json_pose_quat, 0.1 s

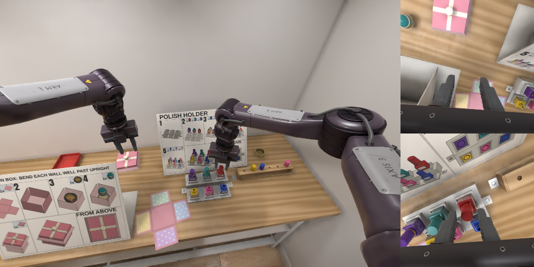R 550 -165 111, 0 0 -100, -34 -94 0, 34. L 610 206 214, 0 0 -100, 17 -99 0, 40. Base. Camera 141 -12 697, 73 -11 -68, -14 -99 0
{"right": {"position": [0.550, -0.165, 0.111], "rotation": [0.000, -0.985, 0.174, 0.000], "gripper": 0.034}, "left": {"position": [0.610, 0.206, 0.214], "rotation": [0.000, 0.996, 0.086, 0.000], "gripper": 0.040}, "base": [0.000, 0.000, 0.000]}

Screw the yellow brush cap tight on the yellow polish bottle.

{"right": {"position": [0.550, -0.178, 0.128], "rotation": [0.000, -0.999, 0.047, 0.000]}}
